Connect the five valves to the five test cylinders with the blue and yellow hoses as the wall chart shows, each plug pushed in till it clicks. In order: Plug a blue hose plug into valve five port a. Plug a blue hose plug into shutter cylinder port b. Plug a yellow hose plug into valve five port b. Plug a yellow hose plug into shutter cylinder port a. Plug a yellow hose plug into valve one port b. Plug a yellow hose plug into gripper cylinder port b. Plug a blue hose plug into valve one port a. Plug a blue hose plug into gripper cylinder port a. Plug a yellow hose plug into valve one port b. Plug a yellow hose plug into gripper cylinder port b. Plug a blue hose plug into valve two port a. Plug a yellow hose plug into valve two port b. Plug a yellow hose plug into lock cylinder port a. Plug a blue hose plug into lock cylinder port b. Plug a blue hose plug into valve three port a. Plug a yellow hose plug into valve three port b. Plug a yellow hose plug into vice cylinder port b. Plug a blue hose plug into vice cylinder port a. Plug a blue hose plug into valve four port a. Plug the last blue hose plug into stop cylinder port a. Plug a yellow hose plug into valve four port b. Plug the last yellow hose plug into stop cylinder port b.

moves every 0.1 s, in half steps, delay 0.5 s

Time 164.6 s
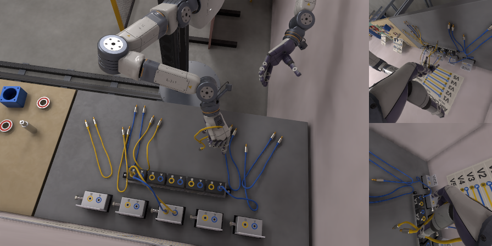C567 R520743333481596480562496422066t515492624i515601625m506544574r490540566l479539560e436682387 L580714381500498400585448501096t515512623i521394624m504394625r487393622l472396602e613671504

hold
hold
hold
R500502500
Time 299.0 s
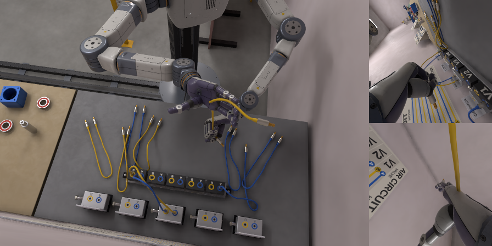C567 R504657317472452417596487475096t515464607i521629608m504630609r488630605l470624585e420695395 L519753331477523405597498476000t534435602i520458564m505460564r490462558l479462555e598719435

R487452494
R485448495 Li502498500
R500500500500500500500 L500500500500500500500
hold
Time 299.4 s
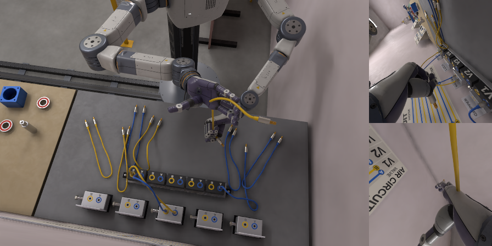C567 R505655317472451417596487475096t515464607i521629608m504630609r487630606l470624585e420693396 L519752331477523405597498476000t534435602i520458563m505460564r490462558l478463555e598717435

R499506494 Lt499504503i502499500l500499499
Lm499500500
hold
Rr500500501 Li500499500
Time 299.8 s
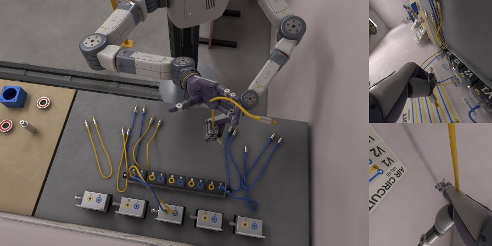C567 R505654317473451417596488475096t515464607i521629608m504630609r488630605l470624585e420693396 L519752331478524406597498476000t534433601i521458563m506460564r490462558l478463555e598717435

Lt498504503l500501500
Ll500501501
hold
Lt499504503
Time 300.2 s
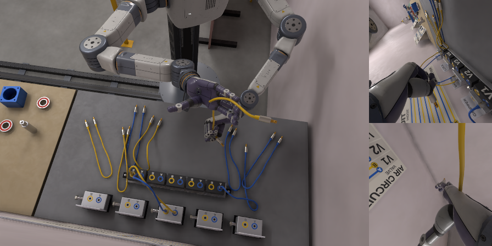C567 R504655317473448419596488475096t515464607i521629608m504630609r488630605l470624585e420694395 L518751331478526406597498476000t535434601i522458563m506459564r490462558l478462554e598715434

hold
Rr500500499 Li500499500l501500500
hold
Lt499504503
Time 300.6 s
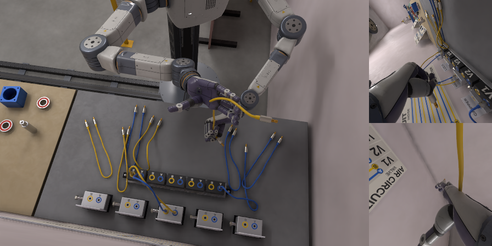C567 R505655317473449418596488475096t515464607i521629608m504630609r488630606l470624585e420694395 L519751331478525406597498476000t535434602i521458564m505459564r490462558l478463554e598716434

Li500499499
hold
Rr499500501
Ll500499499
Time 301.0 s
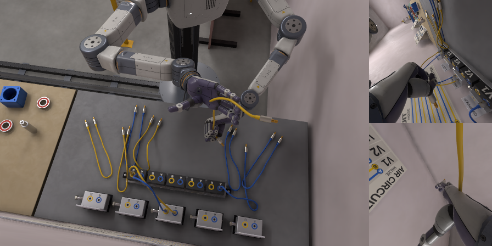C567 R505655317473449418596488475096t515464607i521629608m504630609r488630606l470624585e420694395 L519751331478525406597498476000t534434602i521458564m505459564r490462558l478463555e598716434

hold
hold
Lt499504502
hold
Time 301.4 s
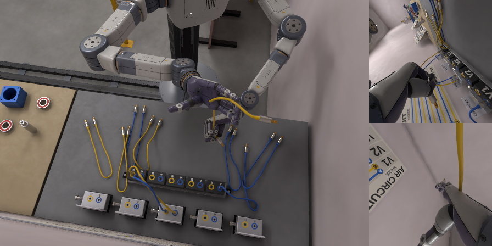C567 R505655317473450418596488475096t515464607i521629608m504630609r488630605l470624585e420694395 L519751331478525406597498476000t534435602i521458564m505459564r490462558l478463555e598716434

hold
Ll501501500
Rr500500499
R493508500 Lt498502501
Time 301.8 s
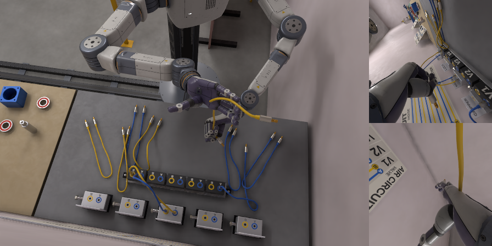C567 R505655317473450418596488475096t515464607i521629608m504630609r487630606l470624585e420694395 L519751331478525406597498476000t534435602i520458564m505459564r490462558l478462554e598716434

R482526502 Lt498501501i501499499
R476540503 Ll500500501
R475546501
R480542498512500497500r500500501e482506509 Lt499500501
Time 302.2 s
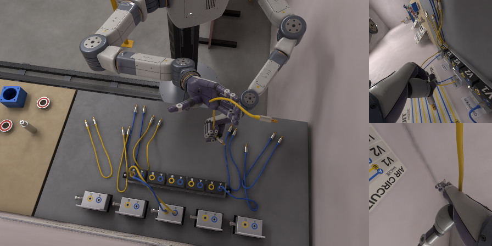C567 R505655317473450418596488475096t515464607i521629608m504630609r487630606l470624585e420694395 L519751331478525406597498476000t535436602i520458564m505459564r490462558l478462554e598716434

R483538492525500494500e485490509
R488534491534500493500
R488536491538500493500 Ll500500499
R487534494538500493500 Lt498500501
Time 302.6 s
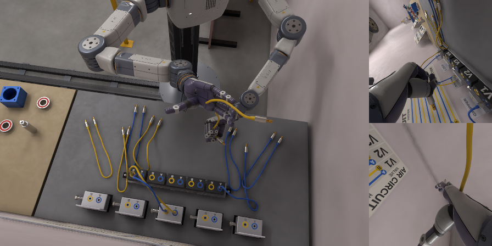C567 R503658318473450418596488475096t515464607i521629608m504630609r488630605l470624585e417697396 L519752331478525406597498476000t535436602i520458564m505459564r490462558l479463554e598717435

R487536494537500491500 Lt498499500i501500499
R488536496537500491500
R488536496537500491500
R487534498537500491500
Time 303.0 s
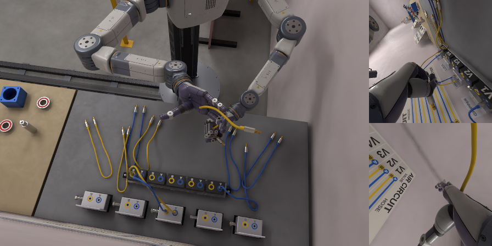C567 R498667317471460413596488474096t515464607i521629608m504630609r488630606l470624585e414696398 L519752331478524406597498476000t535436602i521458564m505459564r490462558l478463555e598717435

R488534500538500493500r499500499 Lt498498499
R489534505538500493500 Li500500498
R489534505537500491500
R490536506537500491500
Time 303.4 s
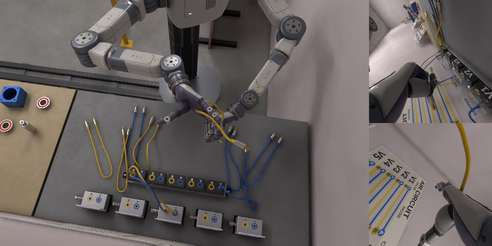C567 R495676315470489405595491471096t515464607i521629608m504630609r488630606l470624585e412694400 L519752331478524406597498476000t535436603i521458564m505459564r490462558l478463554e598717435

R491534508537500491500e499482506
R490532511537500491500e499482506 Lt498498498
R490532511537500491500e499490503 Lt498497498i501501498l500500501
R492532514540500492500
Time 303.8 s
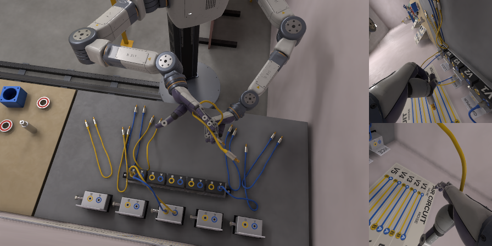C567 R493684315470516406595494469096t515464607i521629608m504630609r487629605l470624585e411691401 L519752331478524406597498476000t535436603i521458564m505459564r490462558l478463554e598717435

R492530514538500493500r500501500
R492528517537500491500
R492530517537500491500 Li500500498
R493528519537500491500 Ll501500500
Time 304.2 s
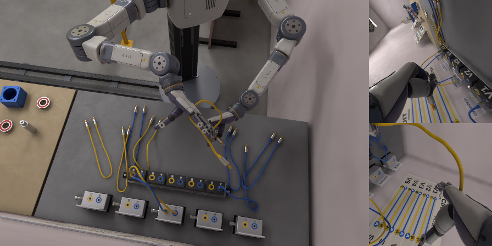C567 R491693317472541413594497467096t515464607i521629608m504630609r487629605l470624585e410688402 L519752331478524406597498476000t535436602i521458564m505459564r490462558l478463554e598717435

R494526520537500491500
R492524521537500491500 Ll500499499
R492522521536500494500
R492510510518500498500
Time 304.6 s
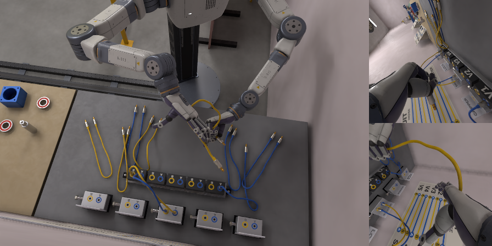C567 R489700320474564427594500467096t515464607i521629608m504630609r487630605l470624585e410688402 L519752331478524406597498476000t535435601i521458564m505459564r490462558l478463555e598717435

R493496493490500506500
R491488482471502511500 Ll501501500
R493484481467500511500 Li500501498
R493482481465500512500
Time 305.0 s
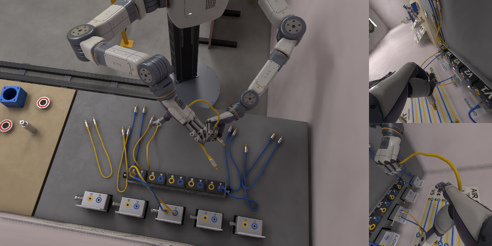C567 R488706325479582446595503468096t515464607i521629608m504630609r487630605l470624585e411689401 L519752331478524406597498476000t535434601i521458564m505459564r490462558l478462555e598717435

R493480481465500512500e489494509
R494480483465500512500 Lt498499500i500500498
R495478484465500512500
R494478487465500512500
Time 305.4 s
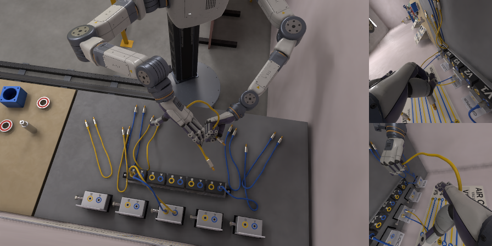C567 R486707325476581446594506467096t515464607i521629608m504630609r487630605l470624585e411689402 L519752331478524406597498476000t535434601i521458564m505459564r490462558l478462554e598717435

R494478487467500511500
R495478489467498511500
R496476490466500514500
R498476492466500514500
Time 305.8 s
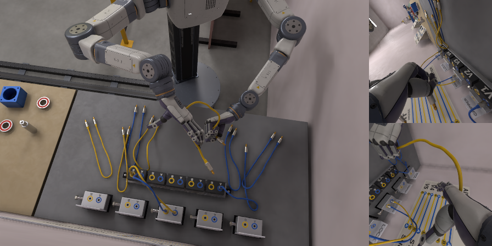C567 R485702320470563428594506466096t515464607i521629608m504630609r488630605l470624585e409688403 L519752331478524406597498476000t535434601i520458564m505459564r490462558l478463554e598717435

R498474492465500512500
R499482494475500509500 Lt499499499l500500501
R499490498
hold
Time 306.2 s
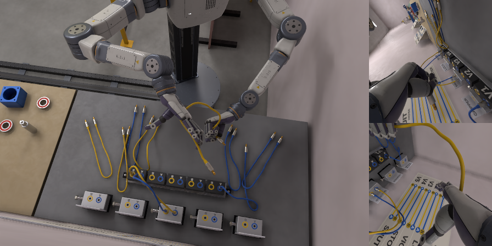C567 R483697317466542416593505465096t515464607i521629608m504630609r488630605l470624585e407689404 L519752331478524406597498476000t535434602i520458564m505459564r490462558l478463554e598717435

hold
hold
Lt499500500
Rt501501500 Li501499498l500499500
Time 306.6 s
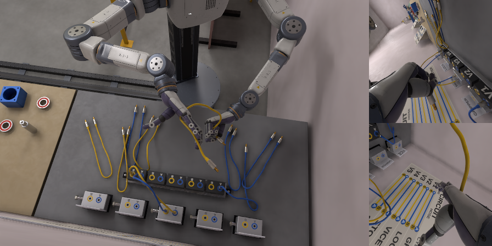C567 R483691315463519409593505463096t515464607i521629608m504630609r488630605l470624585e406691404 L519752331478524406597498476000t535434602i520458564m505459564r490462558l478463554e598717435

Rt522512507i501503498m500502500 Ll500499499
Rt552545508i503508495m500509500r499503499l499500500
Rt563578493i504511492m500515498r497508497l496500500 Lt498500501
Rt540599471i504510491m500517495r495513494l493500499 Ll500501500
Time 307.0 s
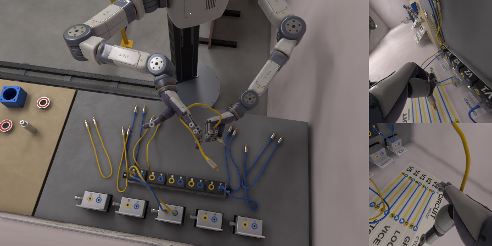C567 R483690315463518409593505463096t515464607i521629608m504630609r488630605l470624585e406691404 L519752331478524406597498476000t535434601i520458564m505459564r490462558l478463555e598717435

Rt495595459i503506494m500513494r496509496l492501499
Rt473563470r497503498l494500499
Rt472528489m500502498r498503497l497501498
Rt484509499r498504496l499500500 Lt498501501
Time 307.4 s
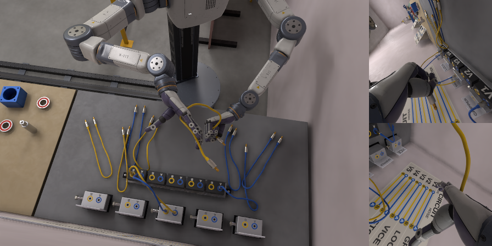C567 R483691315463518409593505463096t541479615i523633606m504634609r488631605l469624585e406691404 L519752331478524406597498476000t535434601i521458563m505459564r490462558l478462554e598717435

Rr499503496l500499500
Rt497501501r499501498l500499501
Rt499500500r500501498
Rt501499500r500501498
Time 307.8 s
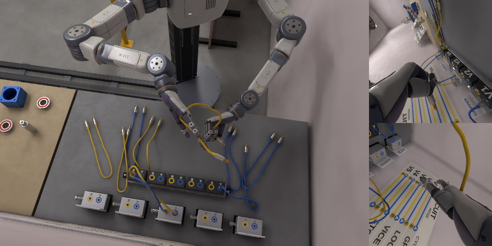C567 R483691315463518409593505463037t572595575i527643597m504653603r483642600l461624585e406691404 L519752331478524406597498476000t535434601i521458563m505459564r490462558l478463554e598717435

Rt500500499
Rt500500501r499502496 Li501500499
Rr499502496
Rr499505491 Lt499501502
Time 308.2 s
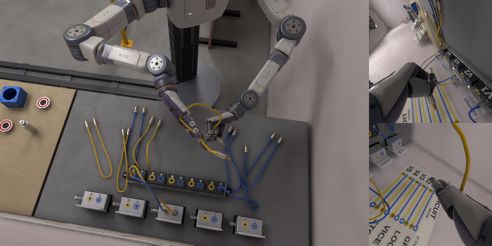C567 R483691315463518409593505463029t556604574i527643597m504653602r482644599l460623585e406691404 L519752331478524406597498476000t535434601i521458563m505459564r490462558l478463554e598717435

Rr499503494
Rt500500499r499505490 Li500500499
Rr499503494
Lt498500500i500500498
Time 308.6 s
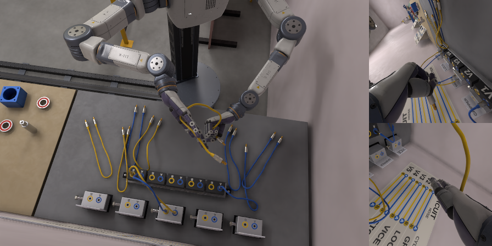C567 R483691315463518409593505463029t556604574i527643597m504653602r483642601l460623585e406691404 L519752331478524406597498476000t535434601i521458563m505459564r490462558l478463554e598717435

Rr500499500
Rr500500501
Rr500499502 Lt498500500
Rr500500502
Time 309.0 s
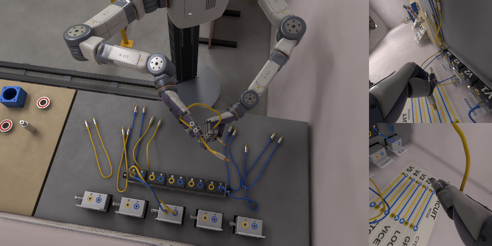C567 R483691315463518409593505463029t555604575i527643597m504653602r482646594l460623585e406691404 L519752331478524406597498476000t536435603i521458564m505459564r490462558l478463554e598717435

Rr500499502 Lt498500500
Rr500499503
Rr500498503 Lt498500500
Rr500498504 Li500499498
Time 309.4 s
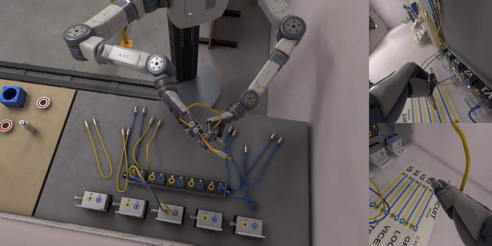C567 R483691315463518409593505463029t556604574i527643597m504653602r482647591l460623585e406691404 L519752331478524406597498476000t535435602i521458564m505459564r490462558l478463554e598717435

Rr499499502 Lt498500500
Rr499500501
hold
Lt499500500l501500500
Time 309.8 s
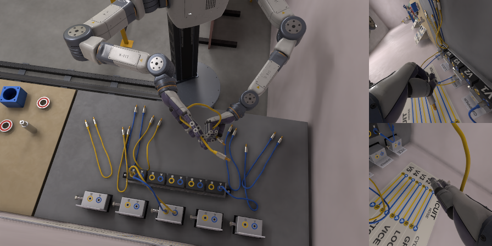C567 R483691315463518409593505463029t556604574i527643597m504653602r482646594l460623585e406691404 L519752331478524406597498476000t535435602i521458564m505459564r490462558l478463554e598717435

Li501500499
R501508502506500494500
R501520506518500484500
R501526509526500477500
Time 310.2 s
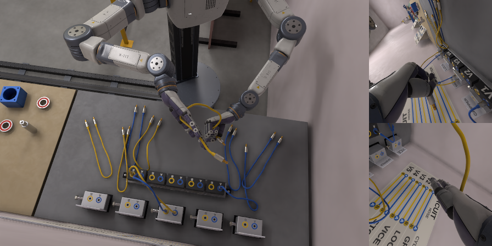C567 R483691315463518409593505463029t556604574i527643597m504653602r482645598l460623585e406691404 L519752331478524406597498476000t535435601i520458563m505459564r490462558l478463554e598717435

R501528509529500475500
R504528510529500475500e495498503
R505526511529500475500e496494505 Lt499500501
R504524514529500475500
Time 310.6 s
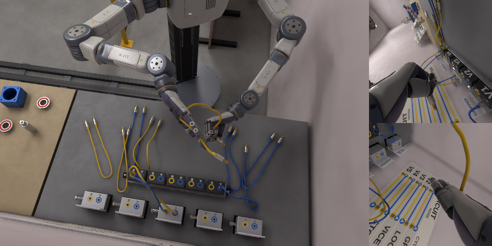C567 R483691315463520409593504463029t556604574i527643597m504653602r482645598l460623585e406691404 L519752331478524406597498476000t535435601i521458563m505459564r490462558l478463554e598717435

R505526516529500475500
R507524515529500475500r500501499
R508524516529500475500r500500499
R508520516529500475500 Lt498500500
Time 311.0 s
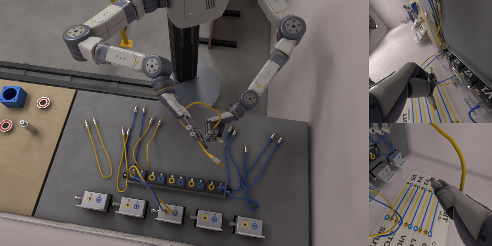C567 R484698317468543415593496463029t556604574i527643597m504653602r482645598l460623585e405692404 L519752331478524406597498476000t535435601i521458564m505459564r490462558l478463554e598717435

R509518518529498475500
R512516519529498475500 Ll499500500
R513518520531500474500
R513514520531500474500 Li500500499
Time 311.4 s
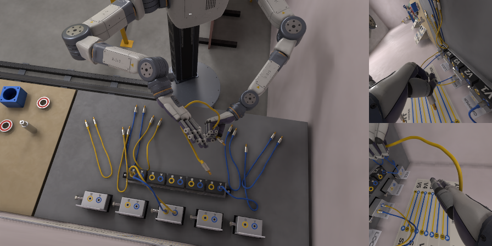C567 R485704321478564426591487462029t556604574i527643597m504653602r482645597l460623585e404692405 L519752331478524406597498476000t535435602i521458564m505459564r490462558l478463554e598717435

R511512521529500475500 Ll501500500
R511510521530500477500
R512510523530500477500
R514506522529500475500e495504503
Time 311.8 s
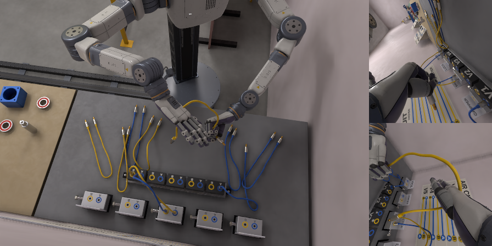C567 R488708325491580441589480459029t556604574i527643597m504653602r482645597l460623585e403694406 L519752331478524406597498476000t535435602i521458564m505459564r490462558l478463554e598717435

R513506520529500475500
R509502515522500482500
R505502509511500491500
hold
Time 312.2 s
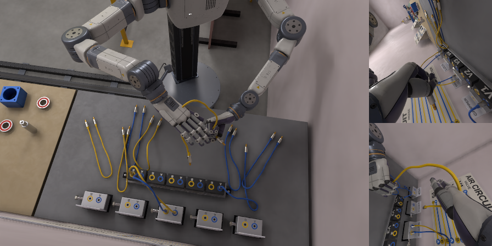C567 R491712330506591460585474454029t556604574i527643597m504653602r482645597l460623585e403696406 L519752331478524406597498476000t535435602i521458564m505459564r490462558l478463554e598717435

hold
hold
hold
hold
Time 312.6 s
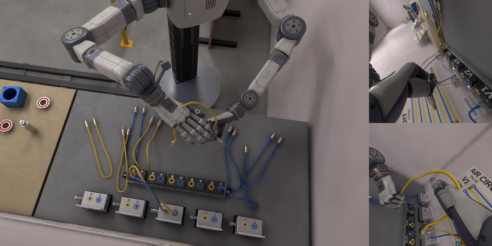C567 R494713335520595477580470449029t556604574i527643597m504653602r482645597l460623585e402697406 L519752331478524406597498476000t535435602i521458564m505459564r490462558l478463554e598717435

Rt516489504i499498502m500499501r501500501 Ll501499500
Rt530461519i497494506m500494504r502498502l501500500
Rt520427534i495490508m500487505r503494504l503501500
Rt483403537i495489507m500482504r504489506l506502499
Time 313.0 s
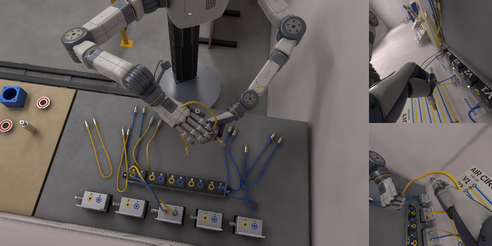C567 R494713335522595479580470448029t556604574i527643597m504653602r482645597l460623585e402697406 L519752331478524406597498476000t535435602i521458564m505459564r490462558l478463554e598717435

Rt439403517i497493504m500485501r504489504l507502498
Rt440434499m500492500l506501499 Ll500501500
Rt460465489
Rt484487491
